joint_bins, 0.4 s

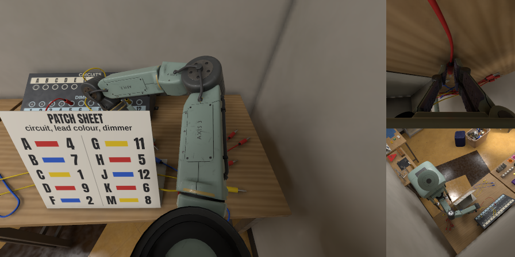R joints 13 111 -103 95 -63 110 39, 616 165 847, -24 -52 -82, 66 -70 26, 15. Torso joints 584. Base. Head -2 47. Camera 236 -3 1313, 68 -2 -73, -4 -100 0

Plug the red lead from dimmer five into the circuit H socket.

161 130 162 131 153 107 129 0 128 128 128 128 128 128
